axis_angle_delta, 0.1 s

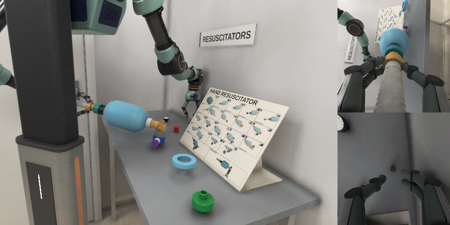R 559 -334 74, 2 2 -100, 56 -83 0, 31, tips 0 -25 145, 12 23 147, -12 23 147. L 197 100 152, 24 -96 -16, -19 12 -97, 31, tips 0 25 144, 12 -24 146, -12 -24 145. Base. Camera -614 -578 396, 92 30 -25, 32 -95 4

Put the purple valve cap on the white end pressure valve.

right position: 0.4 0.4 -0.1; rotation: -0.43 0.46 0.78 2.6; gripper: 3.1; thumb: 0.0 0.0 0.1; index: 0.0 0.0 0.0; middle: 0.0 0.0 0.0
left position: -0.2 0.0 0.0; rotation: -0.01 -0.99 -0.17 3.0; gripper: 1.7; thumb: 0.0 -3.8 -2.0; index: 0.0 3.4 -1.6; middle: 0.0 3.2 -1.5
base: 0.0 0.0 0.0
